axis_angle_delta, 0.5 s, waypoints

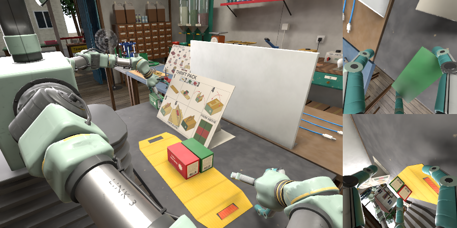R 484 -350 76, 32 71 -63, -92 7 -39, 108, tips 0 -62 146, 54 31 146, -53 31 146. L 637 499 80, 51 -3 -86, -48 -84 -25, 139, tips 0 82 145, 61 -35 149, -67 -42 146. Base. Camera 71 -599 532, 45 78 -44, 85 -52 -4

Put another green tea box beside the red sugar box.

right position: 0.0 0.0 0.0; gripper: 10.8; thumb: 0.0 0.0 0.0; index: 0.0 0.0 0.0; middle: 0.0 0.0 0.0
left position: -0.1 -0.3 2.8; rotation: 0.69 0.14 -0.71 0.8; gripper: 8.2; thumb: 0.0 -2.6 0.6; index: -2.4 1.4 0.2; middle: 2.5 2.4 0.5
base: 0.0 0.0 0.0
